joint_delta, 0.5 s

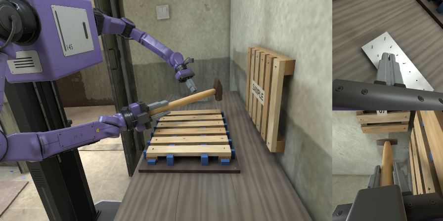R joints -1 36 119 111 89 -41 -148, 413 -5 924, 84 53 10, 15 -6 -99, 25. L joints 66 83 78 92 131 32 -85, 499 413 863, 48 -47 -74, -70 -72 0, 1. Torso joints 832. Base. Camera 554 -709 1193, -18 91 -36, 98 15 -10

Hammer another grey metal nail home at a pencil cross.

R504499494493479484527475 L604378452557247489802502 B500500500
